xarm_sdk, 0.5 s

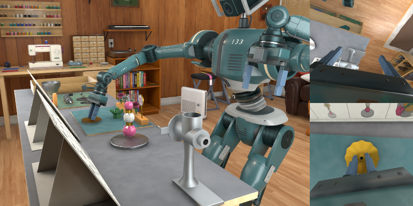R 553 -472 29, 39 6 -92, 18 -98 1, 23. L 289 329 289, 20 0 -98, 0 100 0, 110. Base. Camera 1013 921 467, -50 -83 -25, -86 51 0
right.set_servo_cartesian([553.3, -471.5, 28.9, 179.4, -23.4, 10.7])
right.set_gripper_position(176)
left.set_servo_cartesian([288.8, 329.5, 288.9, 180.0, 11.6, 179.9])
left.set_gripper_position(850)
base.move(0.0, 0.0, 0.0)

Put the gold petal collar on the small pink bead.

right.set_servo_cartesian([551.2, -458.0, 74.8, 179.4, -23.4, 13.1])
right.set_gripper_position(0)
base.move(0.1, 0.1, 0.0)
